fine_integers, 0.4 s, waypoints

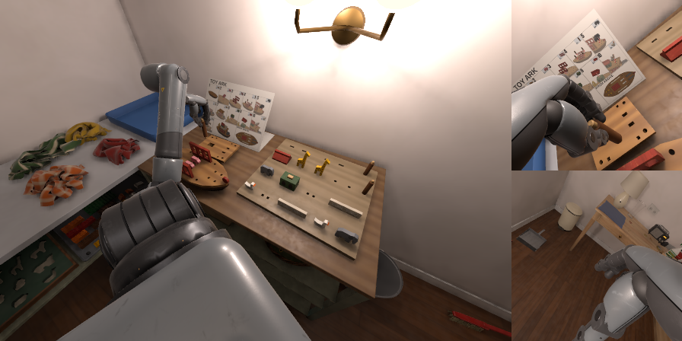R 421 -437 341, 0 0 -100, 36 -93 0, 96, tips 17 -13 122, 29 106 123, 6 107 125, -18 107 121. L 327 696 238, 0 0 -100, -95 -32 0, 9, tips 17 -35 123, 25 -61 124, 6 -60 124, -14 -43 56. Base. Head 52 46. Camera 100 63 613, 43 55 -72, 78 -62 0
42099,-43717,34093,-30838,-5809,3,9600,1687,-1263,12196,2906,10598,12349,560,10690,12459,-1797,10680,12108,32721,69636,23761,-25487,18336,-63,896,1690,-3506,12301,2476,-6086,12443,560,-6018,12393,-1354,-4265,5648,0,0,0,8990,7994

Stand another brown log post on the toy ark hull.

42119,-43727,34088,-30847,-5808,7,9600,1683,-1258,12197,2905,10594,12350,560,10686,12460,-1797,10676,12109,27198,76713,21333,-25490,18290,1,0,1888,-4931,11842,2378,-5197,12220,560,-5383,12134,-1335,-4189,5713,5,7,-3,8986,7995
